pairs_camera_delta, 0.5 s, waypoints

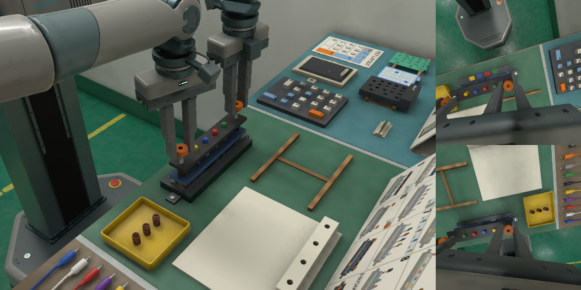R -70 5 799, 0 78 63, -83 35 -44, 27. L 39 -88 915, 0 77 63, 70 -45 55, 27. Base. Camera 622, 0 -77 -63

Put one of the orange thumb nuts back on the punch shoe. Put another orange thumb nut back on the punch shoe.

R: position x=+0 y=+4 z=+5 grip=-27 | L: position x=+0 y=+3 z=+3 rotation rx=+0.0 ry=+0.1 rz=+0.0 grip=-27 | base forward=+0 left=+0 turn_left=+0.0
